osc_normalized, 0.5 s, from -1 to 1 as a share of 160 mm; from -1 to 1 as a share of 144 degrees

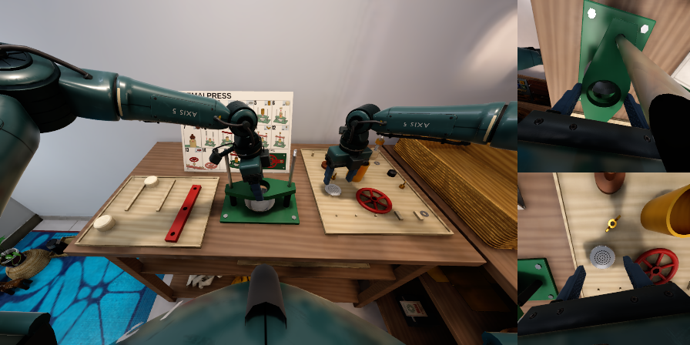R 528 -248 69, 0 -1 -100, 19 -98 1, 69. L 461 9 101, 0 -20 -98, 100 1 0, 76. Base. Head 2 42. Camera 113 2 465, 74 2 -67, 3 -100 0

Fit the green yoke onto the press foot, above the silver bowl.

[0.000, 0.000, 0.000, 0.000, 0.000, 0.000, -0.25, -0.001, 0.005, -0.056, 0.000, -0.001, 0.001, -0.20, 0.000, 0.000, 0.000, 0.000, 0.000]
